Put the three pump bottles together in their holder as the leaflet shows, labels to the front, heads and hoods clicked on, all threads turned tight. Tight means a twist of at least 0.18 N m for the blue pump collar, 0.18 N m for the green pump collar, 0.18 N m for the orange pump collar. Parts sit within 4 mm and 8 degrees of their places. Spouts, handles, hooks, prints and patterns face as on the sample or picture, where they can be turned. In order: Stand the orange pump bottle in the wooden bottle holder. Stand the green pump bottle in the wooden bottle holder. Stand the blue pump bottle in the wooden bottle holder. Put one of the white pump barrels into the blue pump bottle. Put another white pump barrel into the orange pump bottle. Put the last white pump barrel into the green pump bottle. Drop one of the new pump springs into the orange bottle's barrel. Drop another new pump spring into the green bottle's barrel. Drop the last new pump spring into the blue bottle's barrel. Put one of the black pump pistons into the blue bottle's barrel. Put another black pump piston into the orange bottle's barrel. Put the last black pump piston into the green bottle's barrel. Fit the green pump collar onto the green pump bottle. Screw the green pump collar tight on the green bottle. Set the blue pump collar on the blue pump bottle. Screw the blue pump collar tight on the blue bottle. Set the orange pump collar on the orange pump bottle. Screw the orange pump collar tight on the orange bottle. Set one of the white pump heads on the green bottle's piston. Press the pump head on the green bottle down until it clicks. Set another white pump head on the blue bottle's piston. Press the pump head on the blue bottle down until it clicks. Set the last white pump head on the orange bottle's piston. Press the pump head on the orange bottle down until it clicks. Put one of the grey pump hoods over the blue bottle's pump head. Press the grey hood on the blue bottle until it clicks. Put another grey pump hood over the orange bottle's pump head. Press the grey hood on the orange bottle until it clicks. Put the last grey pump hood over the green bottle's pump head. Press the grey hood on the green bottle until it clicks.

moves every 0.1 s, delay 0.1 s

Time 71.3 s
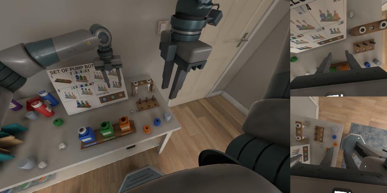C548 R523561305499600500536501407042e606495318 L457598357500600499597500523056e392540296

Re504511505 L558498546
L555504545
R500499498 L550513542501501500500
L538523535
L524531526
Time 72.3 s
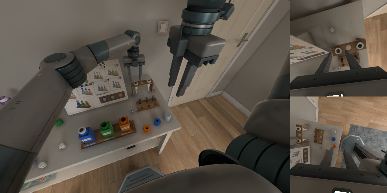C548 R527559306500600500536500407042e612497315 L484610383500600499598500522056e435545309

hold
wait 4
R498499497
R496499496
hold
hold
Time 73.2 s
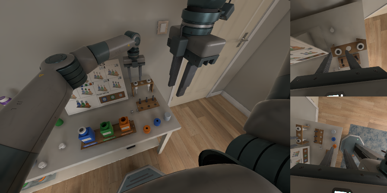C548 R527559306500600500536500407042e611497315 L484610383500600500598500522056e435545310

hold
hold
hold
L499509497
L498516497500499499500
L498522497
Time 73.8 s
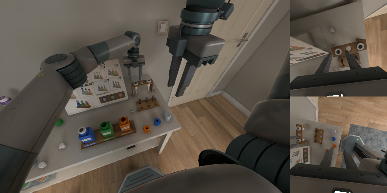C548 R527559305500600500536500407042e611496315 L484611383500600500598500522056e435546310

L498520497
L499515497
hold
hold
hold
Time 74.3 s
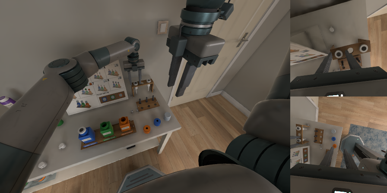C548 R527559305500600500536500407042e611496315 L483618383500600500597500523056e434550310

hold
L500500497500500500472
hold
hold
hold
L499498496
